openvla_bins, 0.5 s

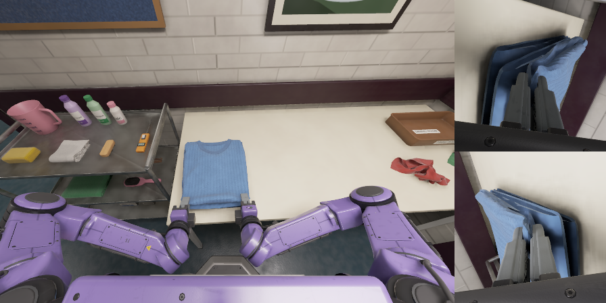R 68 185 646, -6 -39 92, 3 92 39, 9. L -161 197 638, -5 -39 92, -3 -92 -39, 9. Base. Head 0 52. Camera 682, 0 -62 -78

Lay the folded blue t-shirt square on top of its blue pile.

128 128 128 128 128 128 59 128 128 128 126 128 128 58 128 128 128 128 128
